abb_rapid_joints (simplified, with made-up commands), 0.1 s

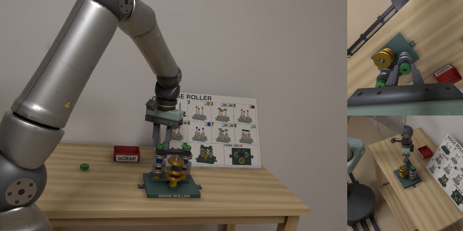R joints 12 23 20 103 -9 56 -2, 533 30 984, 0 0 -100, -22 98 0, 29. Torso joints 493. Base. Camera -213 -494 1319, 81 53 -25, 57 -81 12
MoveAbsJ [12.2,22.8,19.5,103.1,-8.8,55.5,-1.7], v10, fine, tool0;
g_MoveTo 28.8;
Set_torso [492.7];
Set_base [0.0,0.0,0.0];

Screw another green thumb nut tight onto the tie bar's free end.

MoveAbsJ [7.5,22.2,13.7,103.2,-6.1,55.1,23.0], v300, fine, tool0;
g_MoveTo 18.2;
Set_base [0.1,0.0,0.0];
